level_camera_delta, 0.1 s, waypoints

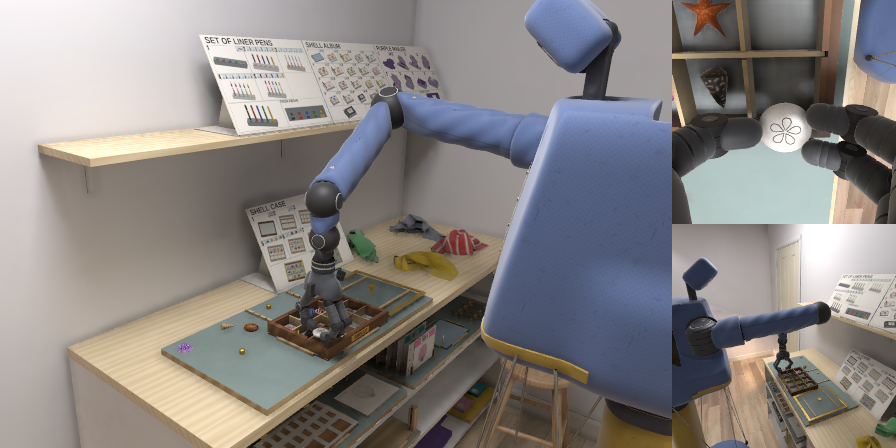R -17 698 1256, -1 100 0, 74 1 -68, 31, tips 0 -28 158, 15 26 160, -15 25 160. Base. Camera 772, 1 30 95, 100 -3 0

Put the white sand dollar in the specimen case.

R510503512500494499485t500502499i500497499m500498499
